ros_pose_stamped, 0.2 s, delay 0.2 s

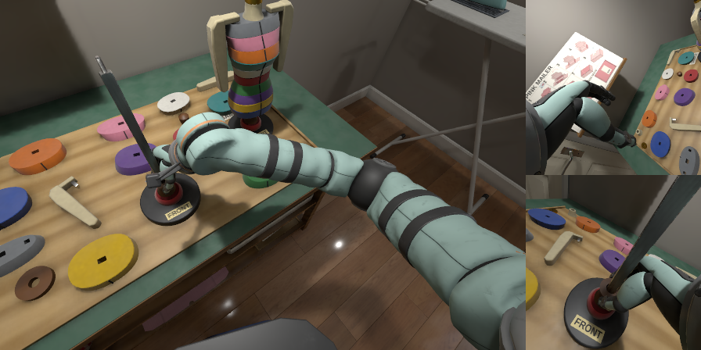R 492 93 81, -14 35 -93, 93 37 0, 22, tips 13 19 105, 18 53 105, 3 54 105. L 423 367 463, 18 -2 -98, -98 9 -18, 69, tips 12 2 104, 18 -80 106, 3 -80 106. Base. Head -14 43. Camera 189 -19 508, 54 -18 -82, -24 -97 6
right_pose: {position: {x: 0.4917, y: 0.0927, z: 0.0813}, orientation: {x: -0.550, y: -0.813, z: -0.106, w: 0.158}}
right_gripper: {position: 0.0217}
right_thumb: {thumb_x: 0.0131, thumb_y: 0.0194, thumb_z: 0.1045}
right_index: {index_x: 0.0182, index_y: 0.0532, index_z: 0.1051}
right_middle: {middle_x: 0.0032, middle_y: 0.0542, middle_z: 0.1052}
left_pose: {position: {x: 0.4226, y: 0.3666, z: 0.4626}, orientation: {x: -0.671, y: 0.736, z: -0.066, w: 0.059}}
left_gripper: {position: 0.0692}
left_thumb: {thumb_x: 0.0124, thumb_y: 0.0018, thumb_z: 0.1045}
left_index: {index_x: 0.0177, index_y: -0.0801, index_z: 0.1056}
left_middle: {middle_x: 0.0031, middle_y: -0.0799, middle_z: 0.1055}
base: {forward: 0.0000, left: 0.0000, turn_left: 0.000}
head: {pan: -0.251, tilt: 0.749}

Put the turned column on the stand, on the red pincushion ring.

right_pose: {position: {x: 0.4914, y: 0.0923, z: 0.0723}, orientation: {x: -0.551, y: -0.813, z: -0.106, w: 0.157}}
right_gripper: {position: 0.0069}
right_thumb: {thumb_x: 0.0133, thumb_y: 0.0304, thumb_z: 0.1015}
right_index: {index_x: 0.0174, index_y: 0.0468, index_z: 0.1032}
right_middle: {middle_x: 0.0042, middle_y: 0.0496, middle_z: 0.1031}
left_pose: {position: {x: 0.4226, y: 0.3667, z: 0.4626}, orientation: {x: -0.671, y: 0.736, z: -0.066, w: 0.059}}
left_gripper: {position: 0.0696}
left_thumb: {thumb_x: 0.0125, thumb_y: 0.0025, thumb_z: 0.1045}
left_index: {index_x: 0.0176, index_y: -0.0798, index_z: 0.1055}
left_middle: {middle_x: 0.0032, middle_y: -0.0807, middle_z: 0.1055}
